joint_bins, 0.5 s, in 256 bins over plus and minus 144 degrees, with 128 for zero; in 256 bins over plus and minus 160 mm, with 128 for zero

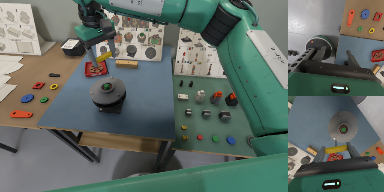R joints 103 6 -82 83 -79 100 -141, 555 82 212, 1 0 -100, -63 77 -1, 71. L joints 108 79 -77 123 111 -113 -56, 401 398 236, 0 0 -100, 96 -27 0, 70. Torso joints 499. Base. Camera 131 -8 485, 63 -9 -77, -14 -99 0

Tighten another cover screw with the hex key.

127 129 128 129 127 128 117 142 128 128 128 128 128 128 128 163 128 128 128 128
